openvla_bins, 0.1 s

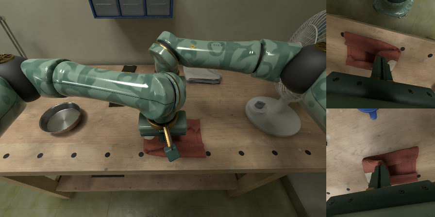R 10 -8 514, 0 63 78, 100 0 0, 3. L 4 89 430, 5 54 84, -100 3 3, 2. Base. Head 0 50. Camera 1378, 0 -64 -77

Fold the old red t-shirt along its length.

128 128 128 128 128 128 0 128 128 128 128 128 128 0 128 128 128 128 128
